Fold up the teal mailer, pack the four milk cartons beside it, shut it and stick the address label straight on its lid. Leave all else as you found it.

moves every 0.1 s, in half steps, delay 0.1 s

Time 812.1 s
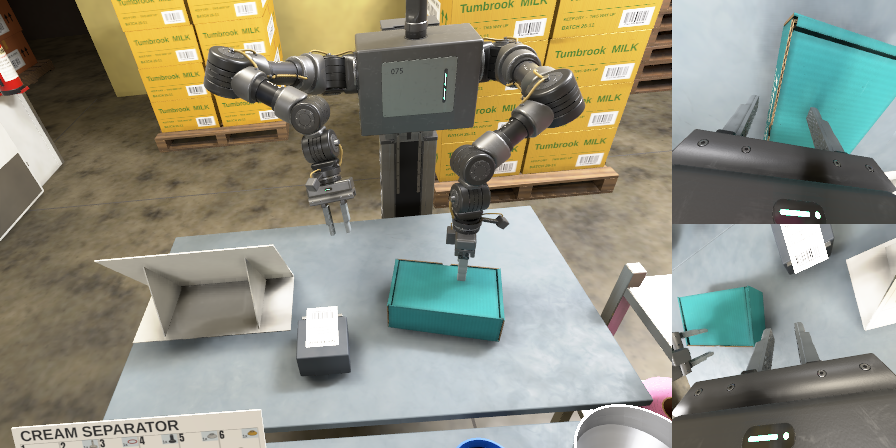C539 R484672453514589457402519507029e423584506 L560705446498599489477489403068e609606478

L507466500
L512442503
L515432507503500499500
L511444505
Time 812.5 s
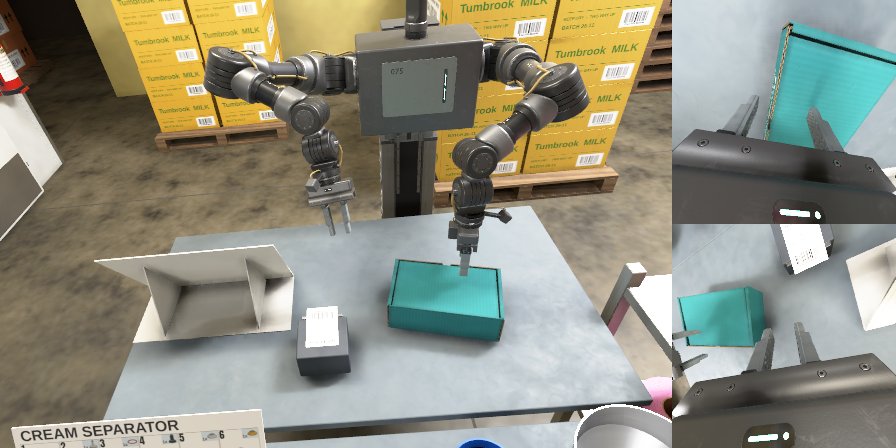C539 R484672453514589457402519507029e423584506 L562695447498599490477489403068e613599479

L506468502
hold
hold
hold
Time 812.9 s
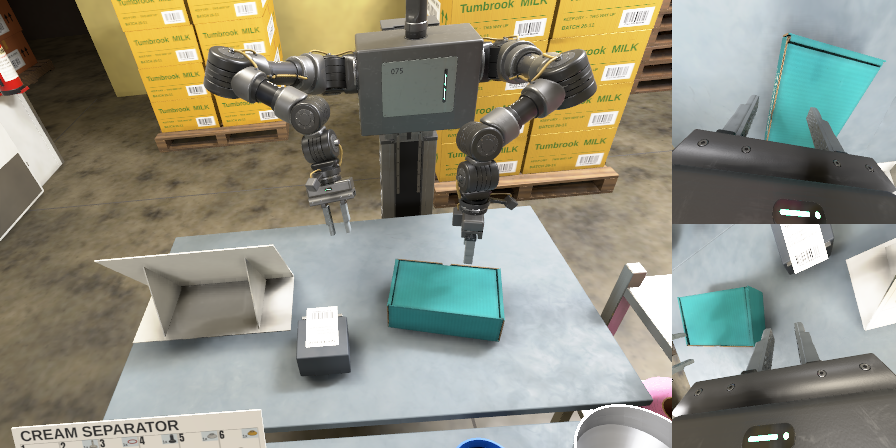C539 R484672453514589457402519507029e423584506 L563691447498599490477490403068e614597480

hold
hold
L501500503
hold
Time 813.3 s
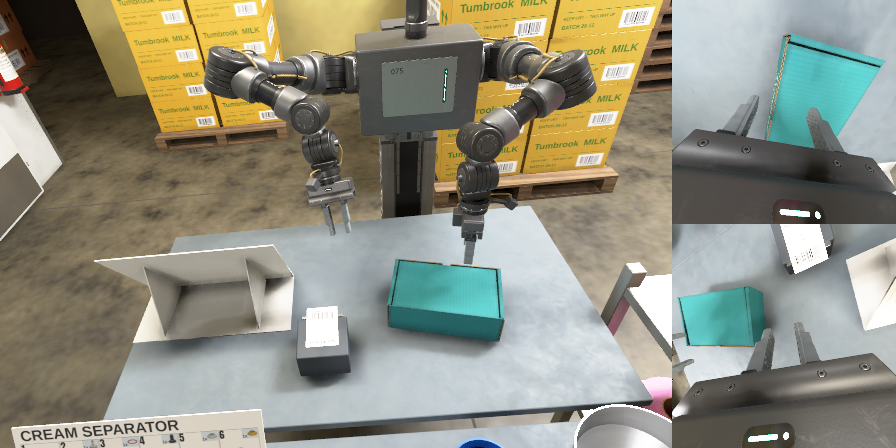C539 R484672453514589457402519507029e423584506 L563691447498599490477490403068e614597480

hold
R506506476502476516500 L523494465493518500479
R513514451504452534503 L547490428486538500461e528486504
R519518438503444540500 L562490409484546502500e537486505
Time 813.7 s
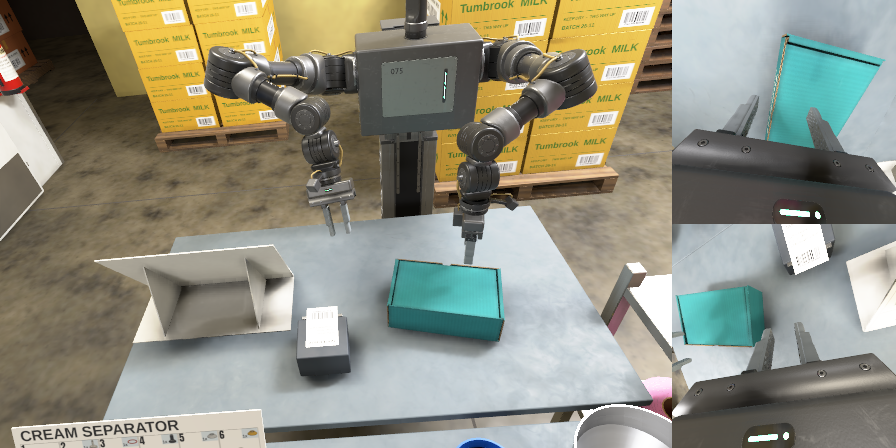C539 R485673448511591461401508491029e429584501 L567690440496599486464485408065e617595480

R521518438498444539500 L563492410486546503460
R518518440491442539500e561510461 L559488412486546503462
R514516442487442539500e546528466 L554486416483546504464
R512516441482444536500 L552486417483546504500e535520501
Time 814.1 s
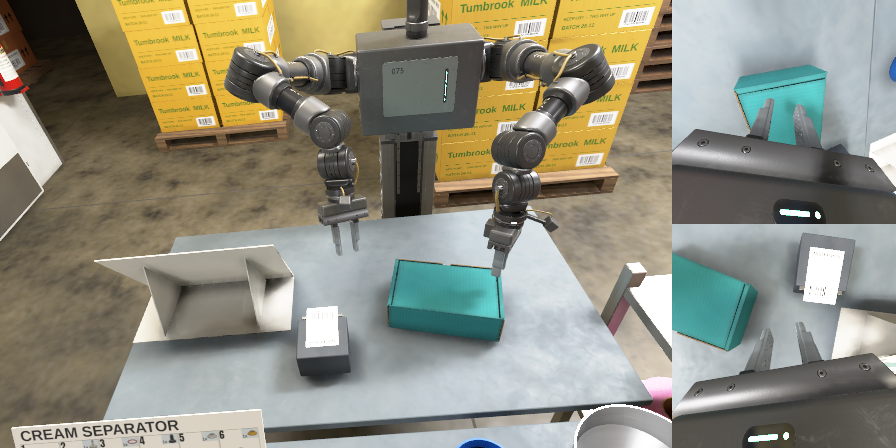C539 R489677436502592460412483456032e442586493 L579688423489597479439477424014e624595481

R515516440478444534500 L556488414485546505500e528534497
R518516440477442535500e525526480 L558490414487546506500e515540495
R516518442475444534503e511540483 L555494423488542507500e500540493
R515518440473444530500e496548488 L530496453492526505500
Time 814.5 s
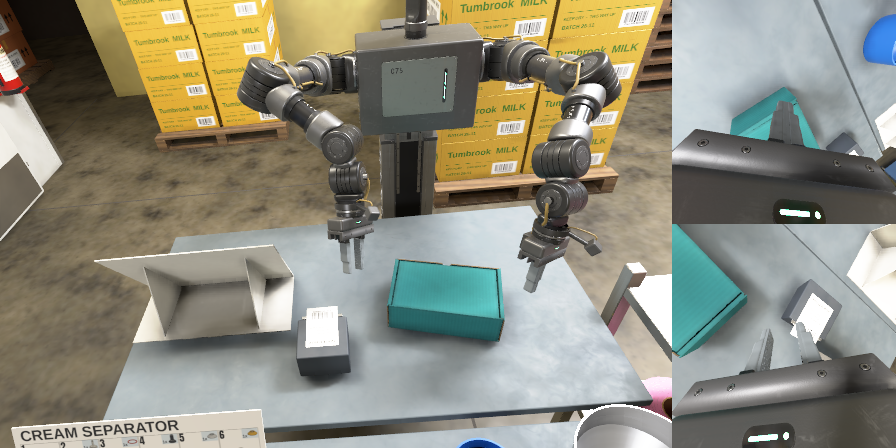C539 R492681424498585447445455430032e447592488 L590686405477594475419468451000e627603480

R512516441472442529500e483552494 L509496482494510501500
R512516441468442524500
R515516440464442519500e457562508
R515518440461442513500e452566512
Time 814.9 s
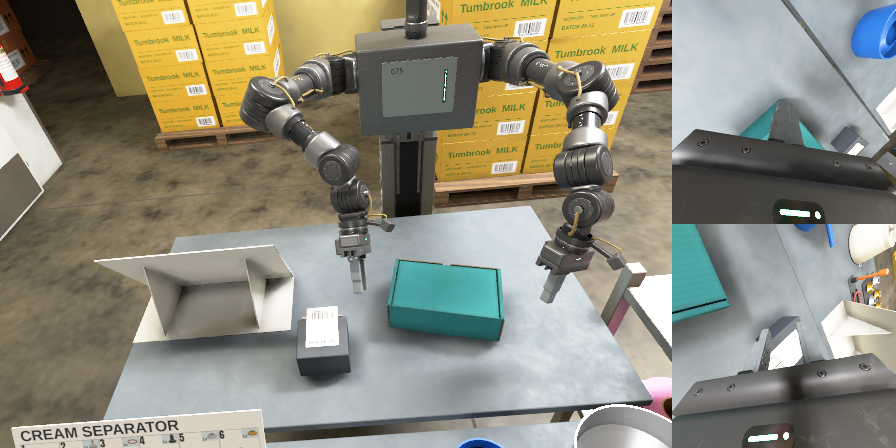C539 R496685409511570429492430429035e443603488 L593685401474593474416465459000e627604480

R513516444463446509500e461558513
R506506466475466505500
hold
R502496501
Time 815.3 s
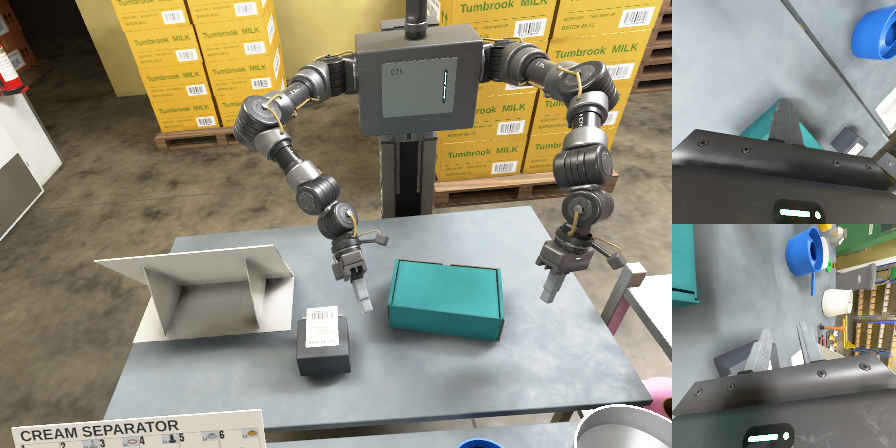C539 R497687401527558423512419443035e438611489 L593685401474593474416465458000e627604480

hold
L500500500
hold
R498502499
